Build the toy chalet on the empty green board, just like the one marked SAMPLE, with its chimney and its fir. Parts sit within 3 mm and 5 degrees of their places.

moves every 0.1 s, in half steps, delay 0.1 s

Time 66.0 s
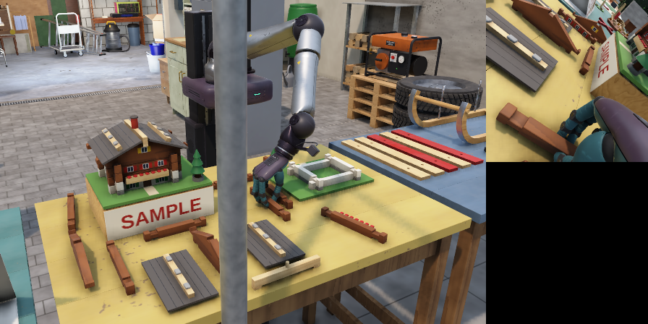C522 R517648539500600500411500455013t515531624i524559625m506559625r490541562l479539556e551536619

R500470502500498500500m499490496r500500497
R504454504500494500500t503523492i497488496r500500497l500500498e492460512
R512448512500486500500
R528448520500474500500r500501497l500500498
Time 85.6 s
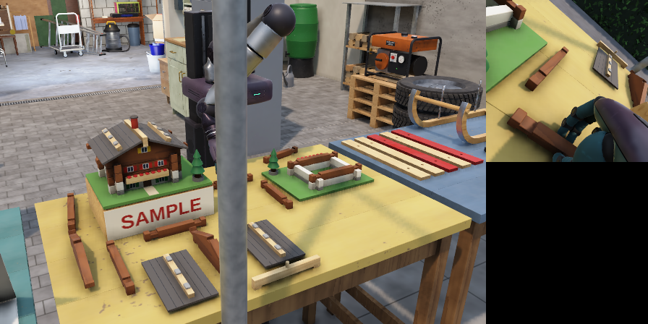C522 R488647575500600500547500411016t515530625i524562625m507561626r490540566l478539560e526528598

Rt500499500i500496500m500500499
Ri500495500
Rt500506499i499499500m499496499
Rt501516496i499496499m499491498r500500498l501501498
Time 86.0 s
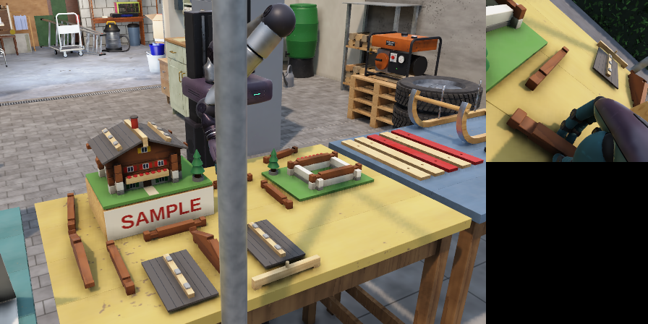C522 R488648575500600500547500411016t515529625i524559626m506560625r490540566l478539560e526528598

Rt502524492i498493497m499488496r500500497
Rt502525491i498490496m499487494l501501497
Rt502525491m499486493r500500497l501500497
R500500500i498489496r500500497
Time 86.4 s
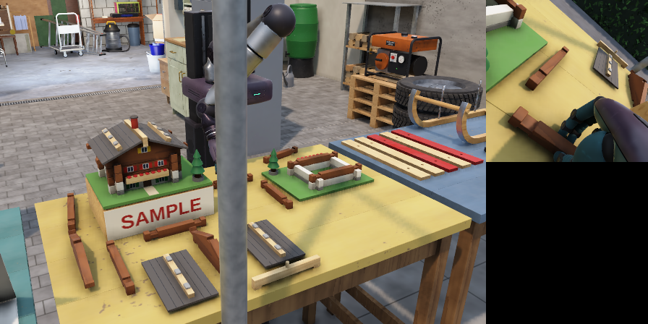C522 R488648575500600500547500412013t515532624i523560625m505559626r490540562l479540556e526528598

Rl500500498
Rt502524491i499490496r500500497l500500498
hold
Rr500501497l500501498
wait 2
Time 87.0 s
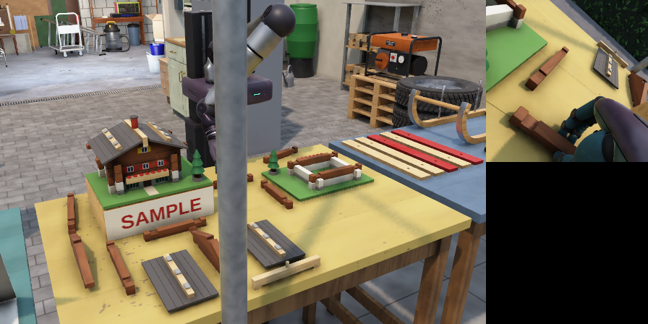C522 R488648575500600500547500412012t515532624i524560625m505559626r490541558l478541553e526528598

R498492502r500501498l500501498
R498480502
R498458502e504462522
R500438500t501524492r500501499
R508418502500496500500
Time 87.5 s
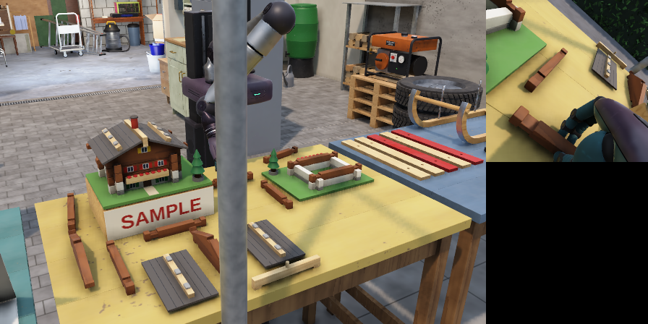C522 R488644575500600500547500412012t515532624i524560625m505559626r490542556l478541551e527523601

R518404506500492500500
R542396512500480500500
R564398518500470500500e503394610
R586410522500458500500
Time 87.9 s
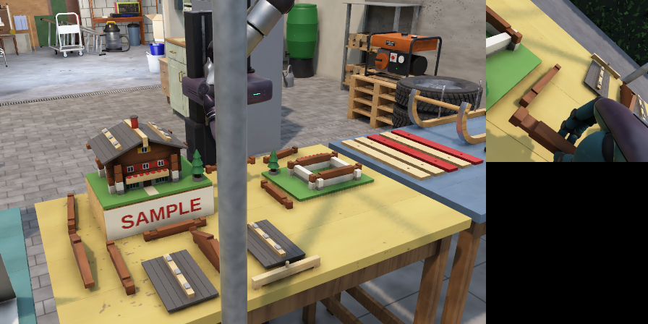C522 R492628576500600500552500415012t515532625i524560625m505559626r490542556l478541551e526505615

R602426526500450500500
R616446527500444500500
R624466529500438500500e510466576
R630484529500436500500e520486556
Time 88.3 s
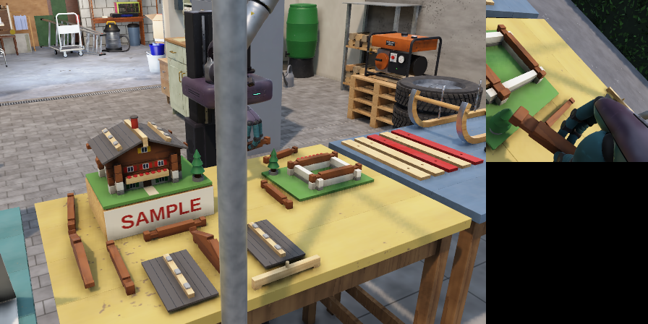C522 R513616580500600500577500437012t515532625i524560625m505559626r490542556l478541551e527495632

R632498531500436500500e528500540
R632506531500436500500e532510528
R632514531502436500500e536518520
R630518531502436498500e538526514
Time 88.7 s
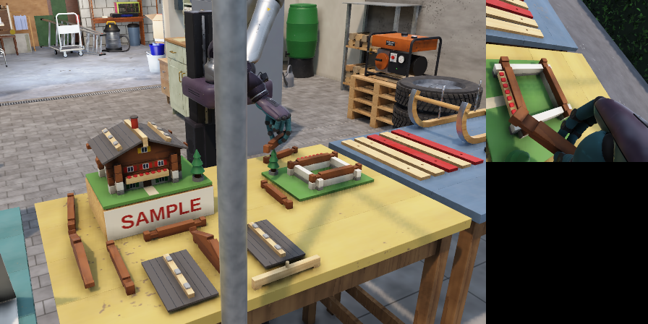C522 R532616584499600500594501465012t515532625i524560625m505559626r490542556l478541551e532495638

R630520533502436498500e542532510
R630522531500436498500t500524491m500486493r499501500
R630522531500436498500
R630524531500438498500
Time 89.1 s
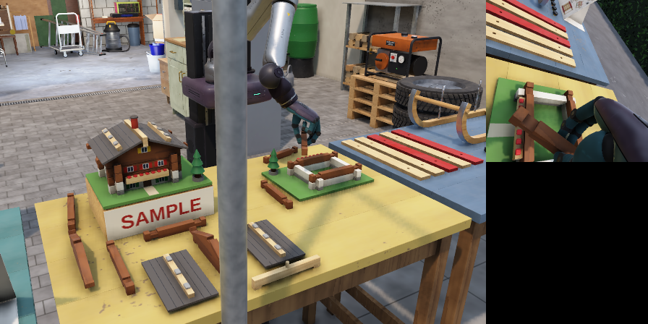C522 R555620589499600500600501501012t515532625i524559625m506559626r490543556l478541551e540501639

R624524531500440498500
R612526527500446498500
R594526524500454498500
R566532516500466500500
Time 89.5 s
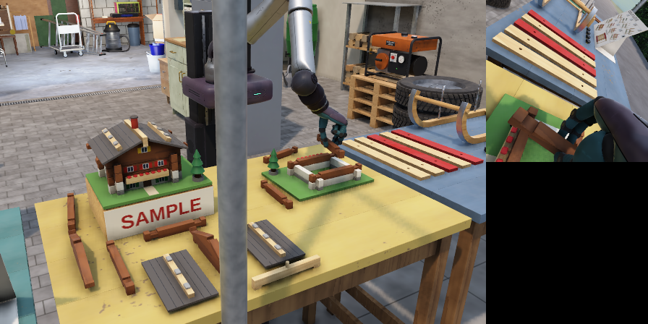C522 R575624594499600500594501535012t514532625i524559625m506559626r490543556l478541551e547509639

R540534510500478500500
R518532506
R506524502
hold
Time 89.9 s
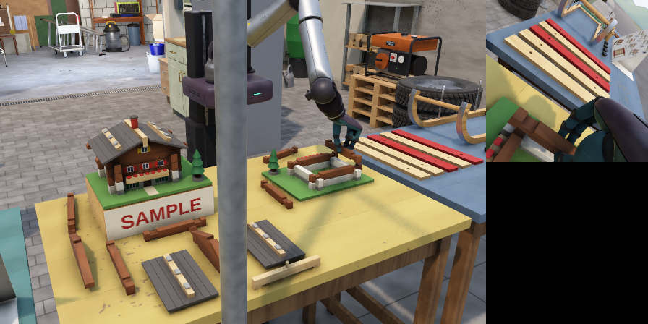C522 R583630595499600500589501547012t514532625i524559625m506559626r490543556l478541551e550514637

R498504502500500498500
hold
hold
hold
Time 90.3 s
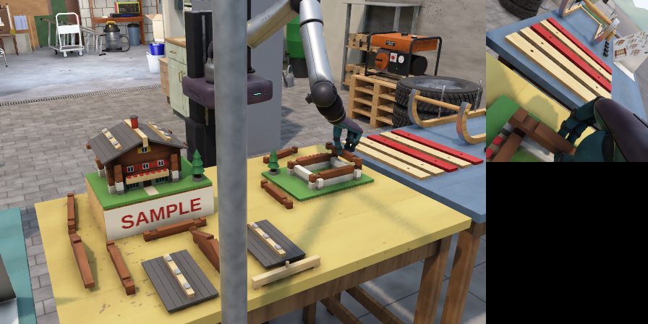C522 R583631595500600500588500547012t514532625i524559625m506559626r490543556l478541551e550514637

hold
hold
hold
R496496500
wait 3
R496510502498498500500i498491497m500485492
R496518504496498500500
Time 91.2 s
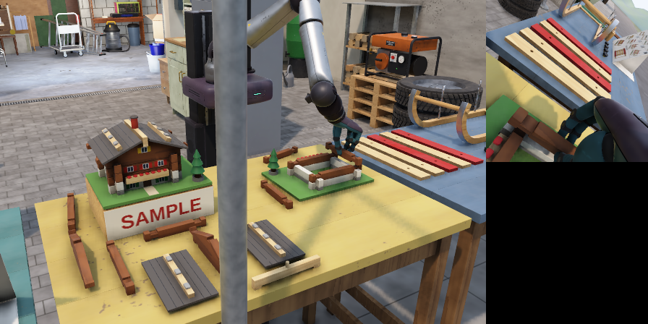C522 R583631595500600500588500547012t514532625i524559625m506559626r490543556l478541551e550514637

R496522504496498500500
R498518502
R496514500
R496510500
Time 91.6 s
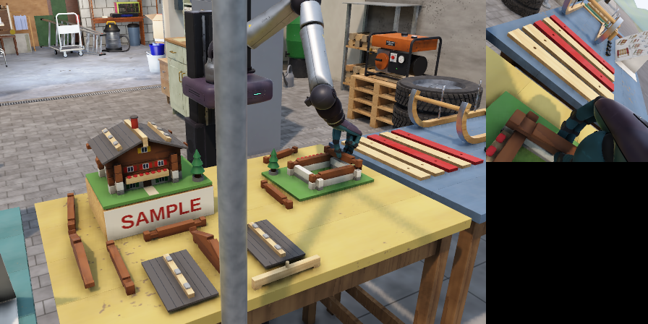C522 R582634595499600498588501548012t514531625i523559625m509559625r490543556l478541551e551516636

hold
R496506500
hold
Ri499492497
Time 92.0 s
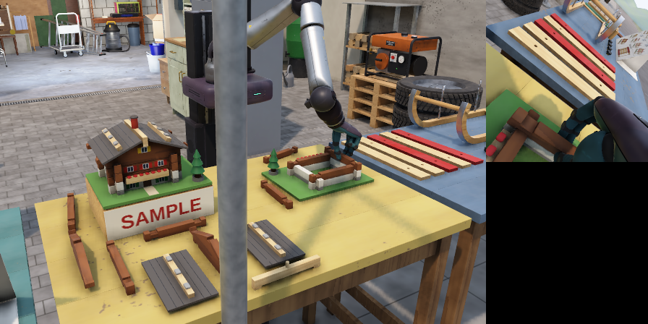C522 R582635595499600498588501547012t515531625i523559625m509559625r490543556l478541551e551517636

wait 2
R498502502496500500500e506504508
R498502502494502500500e506502512
hold
R496500502t501524491i499493498m497485492
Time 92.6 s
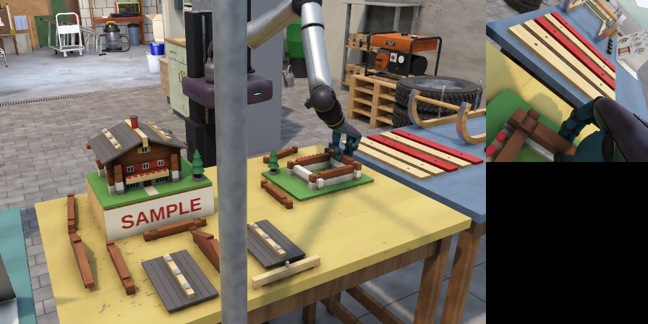C522 R583636595499600496588503547012t515531625i523559625m509559625r490543556l478541551e552517638

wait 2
R498502502t501518494i499494498m498488494
Rt500506498i500498499m499496498
Rt500499500i500501500m500501500
Rt500497500i500504500m501503500
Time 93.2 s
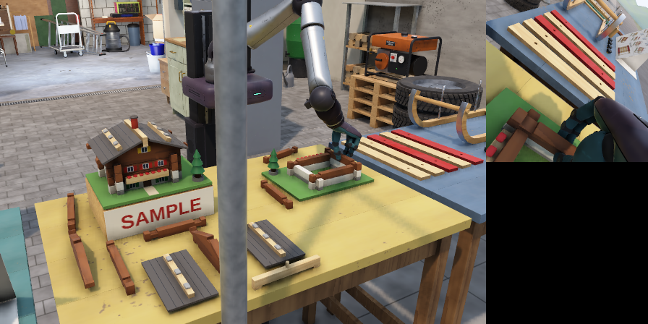C522 R582636596499600496588503547015t515530625i524560625m508559625r490543556l478541551e552517638

Rt500496500i500505500m501505500
R498500500t500494499i500508500m500510499r500498503l500499504
Rt500497500i500505501m498507500r500499503l500499503
Rm498504500r500498507l501498506
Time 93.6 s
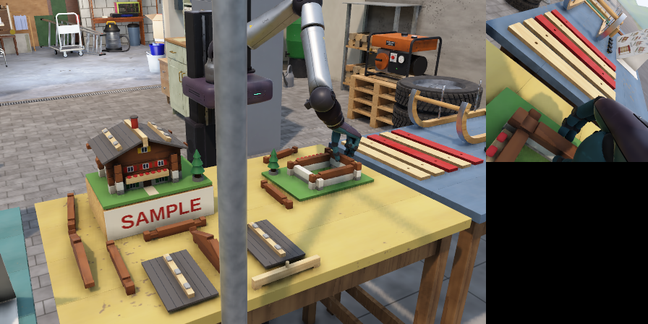C522 R582636595499600496588503547028t515525624i523567625m508568625r490542558l478541553e552517638

R498494500t500493500i500509500m498508500r500500504l500500503
R498488500m499507500r500499503l500500503
R498476500r500500502l500500502
R496462502
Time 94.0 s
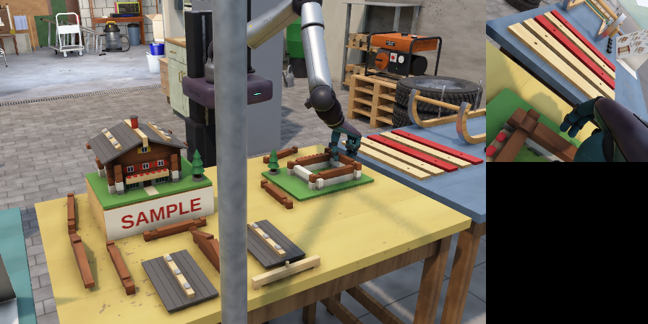C522 R583635595499600496588503547042t514518624i523575625m506575625r490541563l478540557e552516638

R492458500r500500502
R482464494502502498500r500500502l501500501
R468474488504504498500
R452484480506506500500
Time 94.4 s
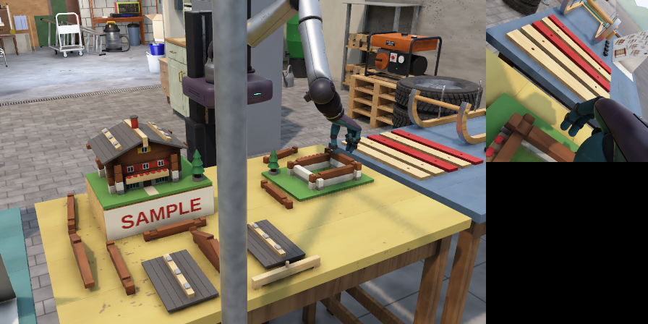C522 R580629595500600496589502546043t514518624i523576625m506575625r490541565l478540559e549512639

R448490478506506500500r500499501l500499501
R454498482506506500500
R468502488
hold
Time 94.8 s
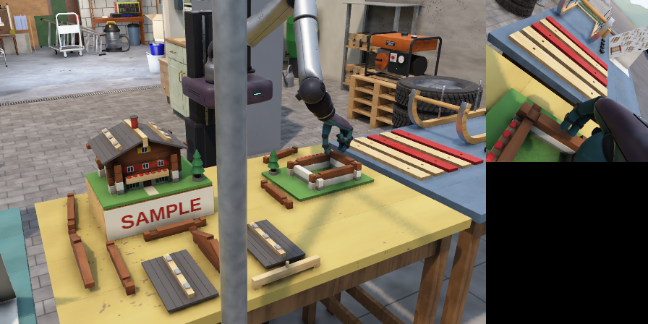C522 R573628592500600500590500543043t514518624i523576625m506575625r490540566l478539560e547511635

R492500498
hold
hold
hold
B501497500
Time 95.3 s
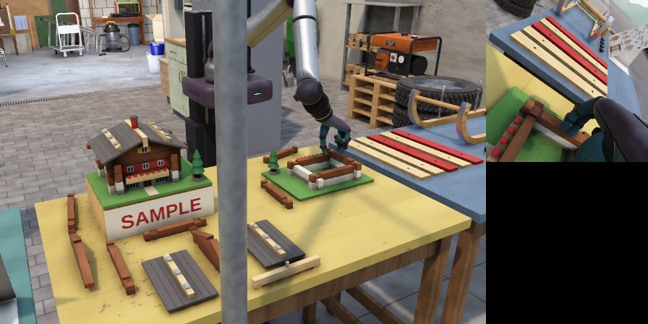C522 R572628591500600500590500543043t514518624i523576625m506575625r490540566l478539560e547511635

B502488500
R496498500 B504475500
B506462500
B508451500
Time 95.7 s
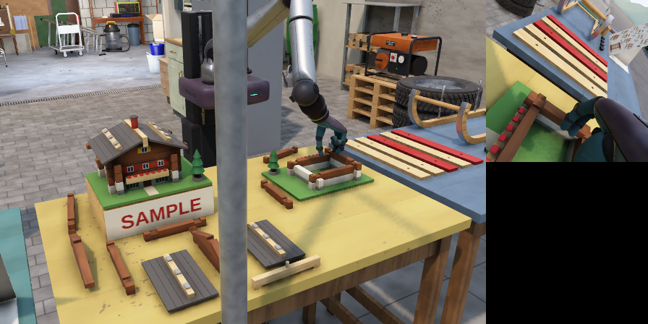C522 R563628584500600500590500543043t514518624i523576625m506575625r490540566l478539560e539511628

B509443500
B510439500
B510438500
B510440500
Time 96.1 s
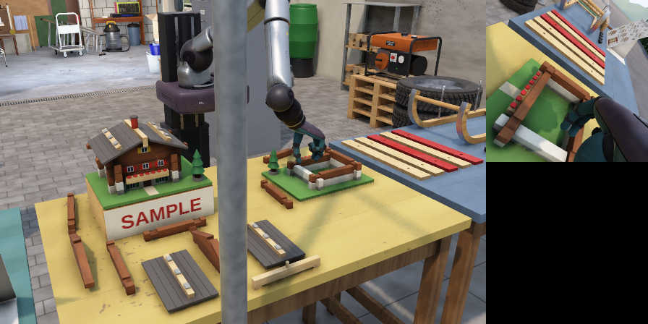C522 R544628569500600500590500543043t514518624i523576625m506575625r490540566l478539560e518511613

B509445500
B508453500
B506463500
B504474500
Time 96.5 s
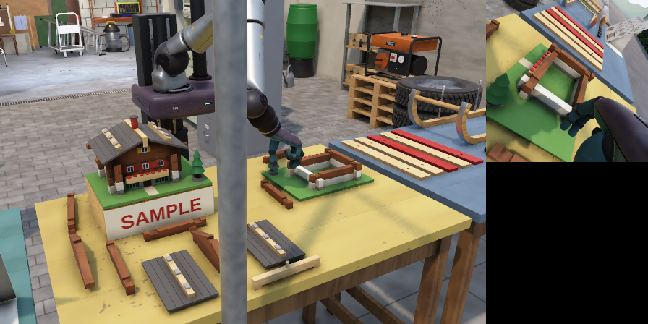C522 R527628556500600500590500543043t514518624i523576625m506575625r490540566l478539560e502511600

B502487500
hold
hold
hold
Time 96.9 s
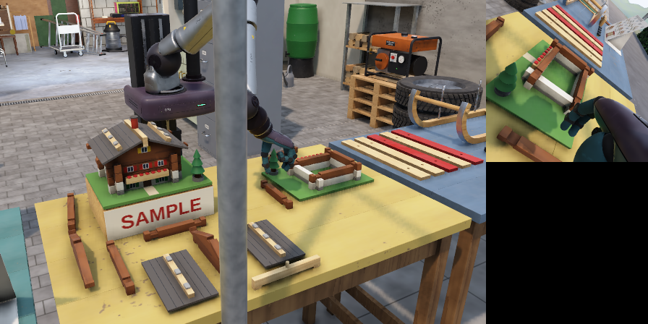C522 R525628555500600500590500543043t514518624i523576625m506575625r490540566l478539560e499511598

hold
hold
R496524500t501501500
R496550500t501507499i500497500m500497499r500500499l501501499
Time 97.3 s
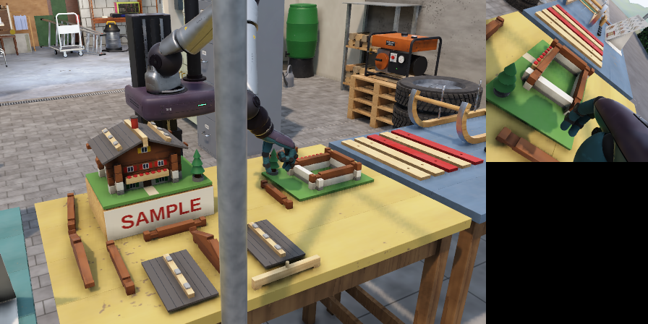C522 R524630555500600500590500543043t515518624i523576625m506575625r490540566l478539560e499512598

R496566498t500503500m500497500r501500500l501500500
R496562496t500507499i500497500m500497500r500500499l501500499
R496548498t500498500i500501500m500501500r500500501l500500501
R496532500t501507499i500497499m500497499r500500499l500500499
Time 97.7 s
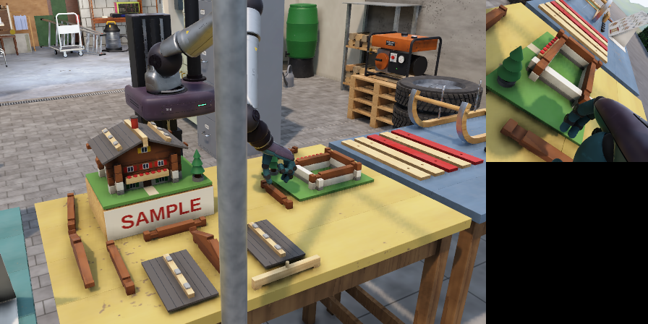C522 R524639554500600500590500543034t515523624i523573625m506573625r490540566l479539559e502519593

R496518500t500497501i500500501m500500501r500500501l500500501
Ri500499501m500500501
Ri500501501
hold
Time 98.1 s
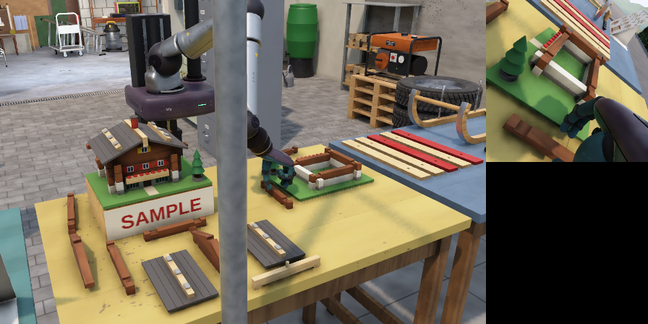C522 R524642554500600500590500543037t515521625i523573626m506573625r490540567l479539560e502521592

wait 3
R498498502
hold
hold
R498508502t500506500i500494500m500495500
R498518502
R498524502t500506500i500494500m500495500
R498524500t500505500i500493500m500495500
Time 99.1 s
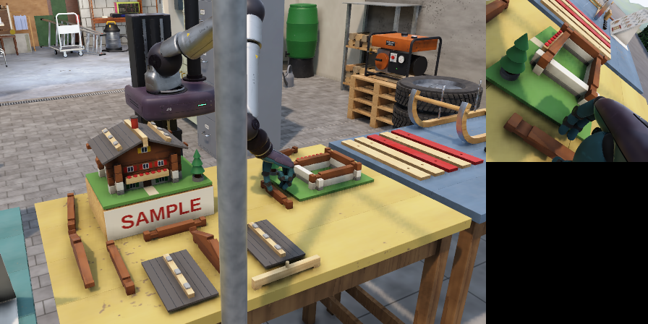C522 R524644554500600500590500543026t515526625i523567626m506568625r490540567l479539560e503522591

R496522500t500505500i500494500m500495500
R496516500t500505500i500493500m500495500
R498508500500500498500t500505500i500493500m500494500
Rt500500499i500498500m500495500
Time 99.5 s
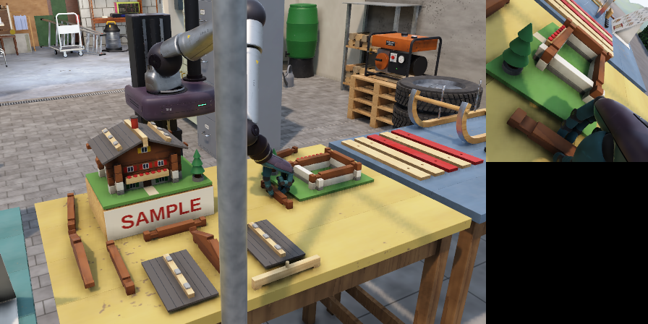C522 R524647554500600500590500543016t515530625i524561626m506562626r490540567l479539560e503525590

Ri500499499m500494500
Rt500507498i499494498m500498499r500500499l500500499
Rt501517496i499490497m500495497r500500497l500500498
Rt502525492i498487496m500492495l501500497
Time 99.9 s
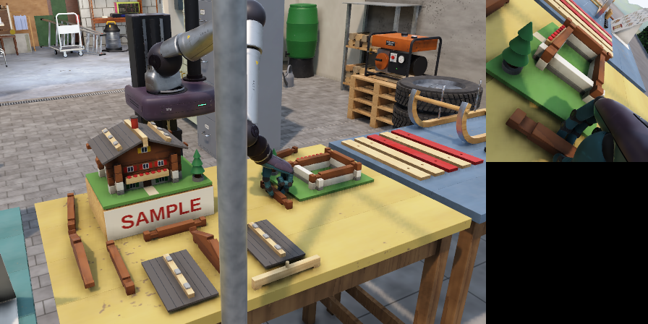C522 R524647554500600500590500543014t515530624i524559626m506560626r490540566l478539559e503525590

Rt503526491i498487495m499490495r500500497
Ri497486495r500500497l501501497
R498494502r500500497
R498486502r500500497l501500498
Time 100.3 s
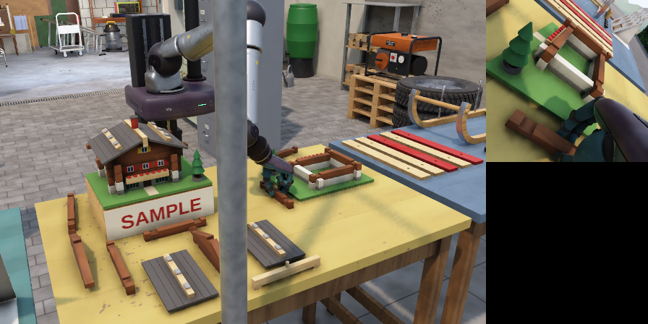C522 R524647554500600500590500543013t515532624i524559626m506560625r490540561l479540556e503525590

R498470502r500500497l500500498
R500448504
R510426512r500501497l500500498
R524408526
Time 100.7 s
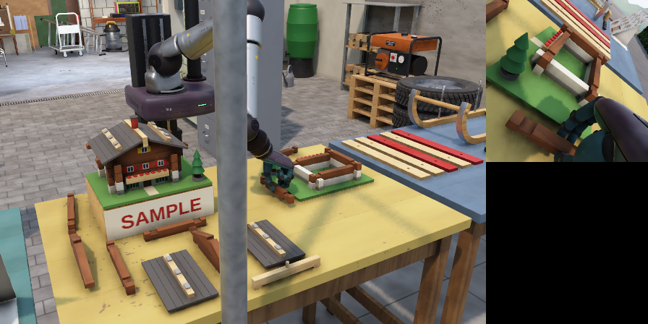C522 R525640555500600500590500543013t515532624i524559626m506560625r490540559l479540554e502519593

R540400542500498500500l500501498
R556400558500496500500e486434580
R568412570r499501499
R578430578500496500500
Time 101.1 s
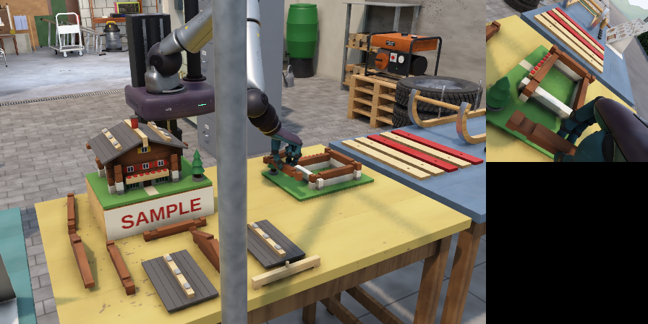C522 R535623565500600500590500544013t515532624i524559626m506560625r490541557l478540552e499508605

R578464578500496500500l500501499
R572508572502496500500r500501499
R558540558502496500500
R538554542
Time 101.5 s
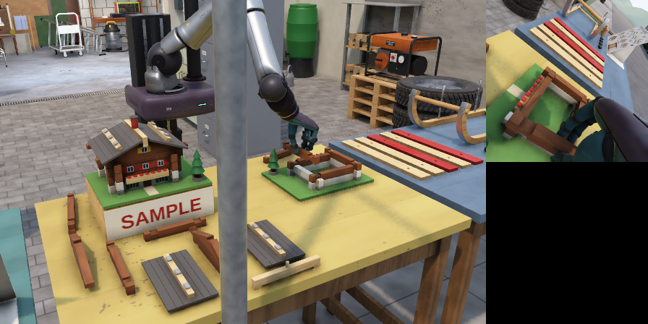C522 R547624576500600501589500546013t515532624i524559626m506560625r490542556l478541551e501507613

R520548524
R508534512
R502520504
hold
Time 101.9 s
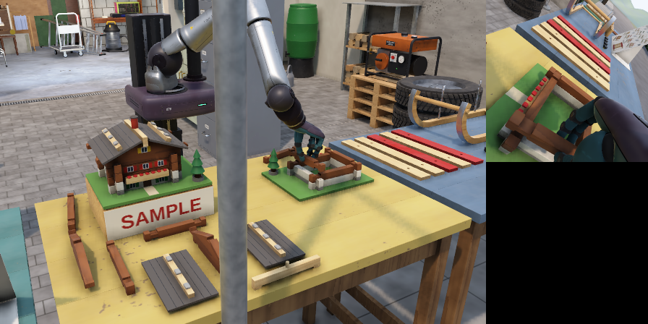C522 R549630578500600501589500547013t515532624i524559626m506560625r490542556l478541551e504511613

hold
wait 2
R496502502500504500500
R496506502500508502500
R496514502
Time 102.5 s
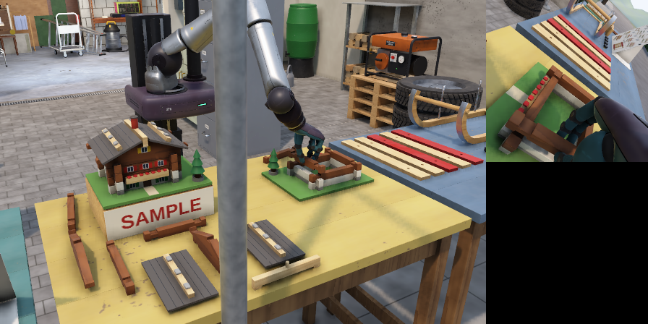C522 R549631578500600501589500545013t515532624i524559626m506560625r490542556l478541551e504511613

R498518500
R498518500
R498514500
R496510500t505524491r500501500
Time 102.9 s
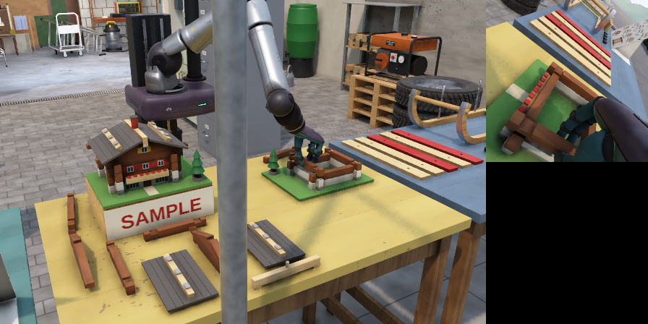C522 R549634578499600501590500543013t515532624i524559626m506560625r490542556l478541551e506513612

R496508500
R498506500
hold
hold
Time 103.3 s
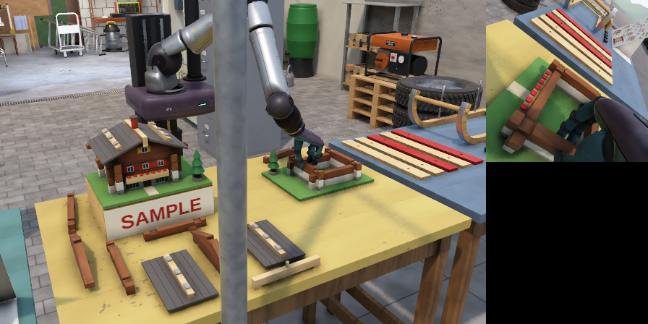C522 R549635578499600501590500543012t515532624i524559626m506560625r490543556l478541551e506514612

hold
R498500502t503518494i498489496m500492496
R498502502t501506499i499496499m500497499
Rt500499500i500501500m500501500
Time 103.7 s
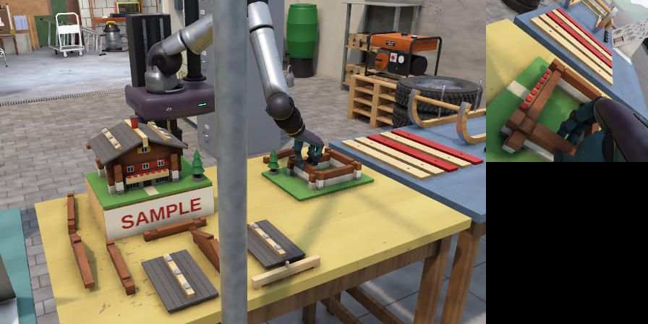C522 R549636578499600501590500543014t515530625i524559626m506560625r490543556l478541551e506514612

Rt500497500i500504500m500504500
Rt500496500i500506500m500506500
R496500500t500494499i500510499m500508500r500499502l500500503
Rt500496499i500507499m500505500r500498506l500499503
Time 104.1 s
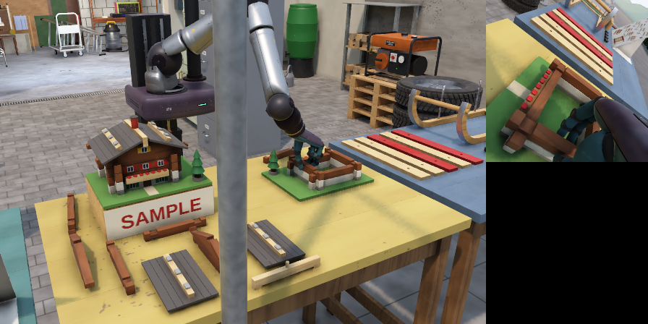C522 R550636578499600501590500543024t515527625i524565626m506566625r490543556l478541551e506515612

Rt500499500i500503500r500499504l501498506
Rr500499503l500499504
Rt500496500i499504500m500505500r500498503l500500503
R498488502r500498504l500500502
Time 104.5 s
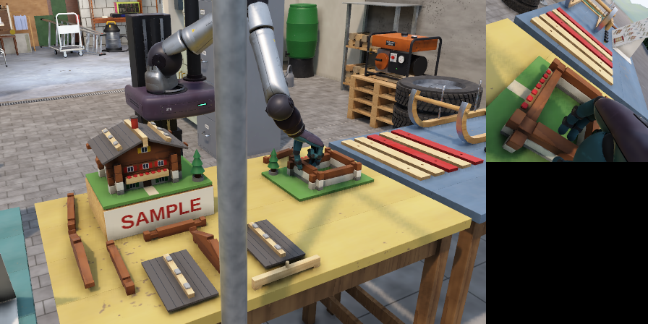C522 R549636578499600501590500543029t515525624i524569626m506569625r490541562l478540557e506515612

R498478502
R496462500r500500502
R494454498500502500500r500501501l501500501
R484456488500510500500r500501501
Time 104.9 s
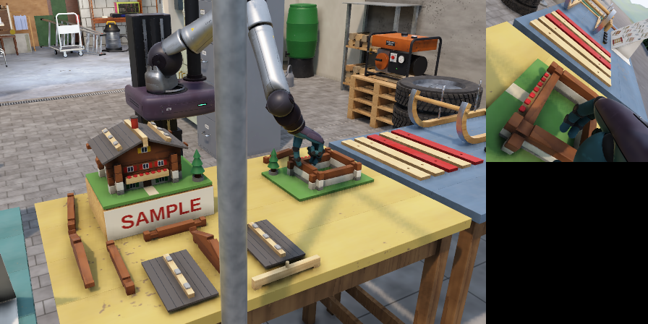C522 R549630578499600501590500543037t514521624i523573625m506573625r490540565l479540559e504511613

R472464476500520500500r500501501e482474508
R450476456498536498500l500499501e480474500
R432482438496548498500
R416486424496560498500
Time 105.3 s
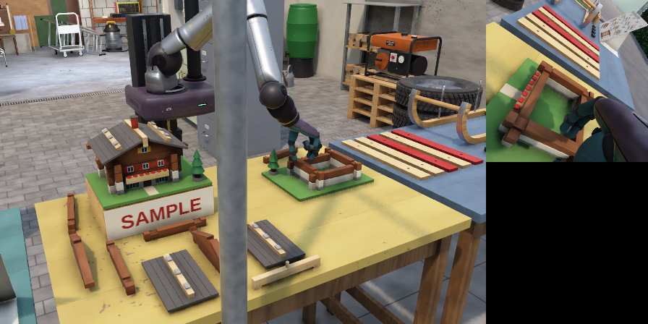C522 R541626570500600500597500523037t514521624i523573625m506573625r490540566l479539560e501506613

R408488416494566500500
R404490412494570500500
R402490412494570500500e482486486
R400490410494570500500e486490488
